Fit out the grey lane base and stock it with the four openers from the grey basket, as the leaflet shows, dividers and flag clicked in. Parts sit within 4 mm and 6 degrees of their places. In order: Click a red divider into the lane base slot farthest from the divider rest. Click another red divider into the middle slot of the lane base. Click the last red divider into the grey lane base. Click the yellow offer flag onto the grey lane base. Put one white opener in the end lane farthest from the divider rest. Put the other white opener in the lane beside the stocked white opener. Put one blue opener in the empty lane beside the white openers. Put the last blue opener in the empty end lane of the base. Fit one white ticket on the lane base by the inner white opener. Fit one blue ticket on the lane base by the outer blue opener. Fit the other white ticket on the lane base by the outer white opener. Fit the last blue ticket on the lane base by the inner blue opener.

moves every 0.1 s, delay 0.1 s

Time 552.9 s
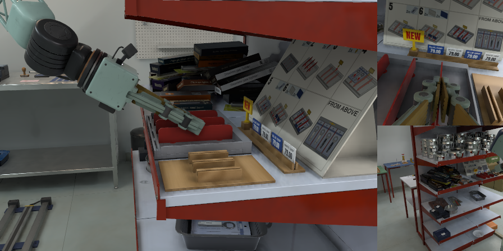C517 R505553440584552515518499402001e353444483

hold
R500498500
R500498500
R500500500500500500500
hold
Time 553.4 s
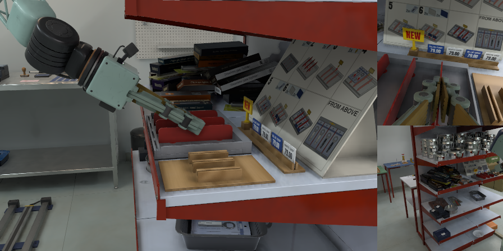C517 R505553440584552515518500402001e353444483

hold
hold
hold
hold
hold
hold
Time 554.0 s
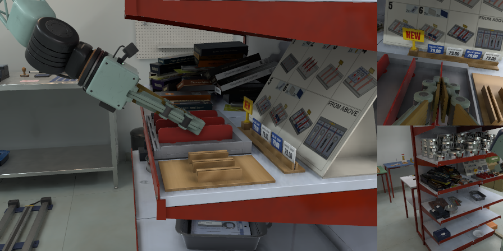C517 R505553440584552515518500402001e353444483

R500500500500500500510
hold
hold
hold
R500500500500500500504
R500494500
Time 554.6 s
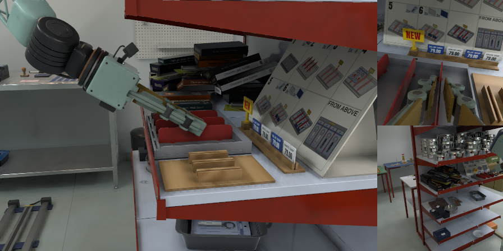C517 R505553440584552515518500402016e353444483

R500484500500500501509
R503478503500500500500
R508479509500500498511
R514487516501500496500
R518494521501500494517
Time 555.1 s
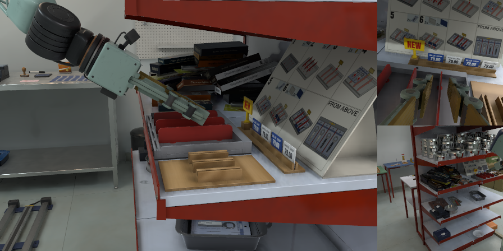C517 R507545442584552515518500402038e351441485

R523500526501500492500
R528501533502500490520
R530502535502500489500
R529503534502500489510
R523502527502500491500
